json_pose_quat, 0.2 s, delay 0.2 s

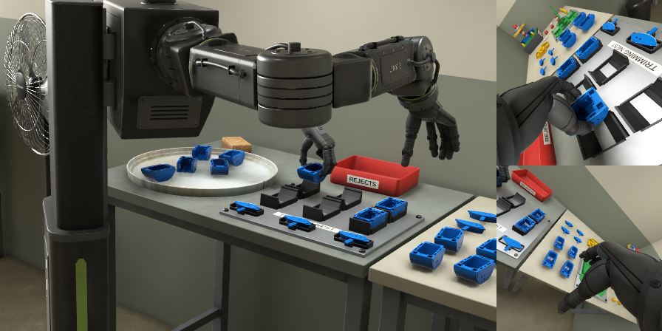R 449 -310 252, 0 0 -100, 91 42 0, 81, tips 13 -10 103, 18 89 104, 3 90 105, -11 90 102, -24 88 86. L 483 194 82, -7 8 -99, -59 80 11, 41, tips 13 -11 104, 20 -65 105, 6 -65 105, -8 -35 47, -18 -35 43. Base. Camera -223 -1319 553, 32 91 -27, 95 -32 4
{"right": {"position": [0.449, -0.310, 0.252], "rotation": [0.001, 0.540, 0.842, 0.001], "gripper": 0.081, "thumb": [0.013, -0.010, 0.103], "index": [0.018, 0.089, 0.104], "middle": [0.003, 0.090, 0.105], "ring": [-0.011, 0.090, 0.102], "little": [-0.024, 0.088, 0.086]}, "left": {"position": [0.483, 0.194, 0.082], "rotation": [0.020, 0.312, -0.949, -0.049], "gripper": 0.041, "thumb": [0.013, -0.011, 0.104], "index": [0.020, -0.065, 0.105], "middle": [0.006, -0.065, 0.105], "ring": [-0.008, -0.035, 0.047], "little": [-0.018, -0.035, 0.043]}, "base": [0.000, 0.000, 0.000]}

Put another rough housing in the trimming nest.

{"right": {"position": [0.449, -0.311, 0.251], "rotation": [0.001, 0.540, 0.842, 0.002]}, "left": {"position": [0.541, 0.131, 0.058], "rotation": [0.019, 0.293, -0.954, -0.058], "gripper": 0.026, "thumb": [0.014, -0.028, 0.102], "index": [0.019, -0.056, 0.104], "middle": [0.005, -0.056, 0.103], "ring": [-0.009, -0.035, 0.047], "little": [-0.017, -0.034, 0.044]}}
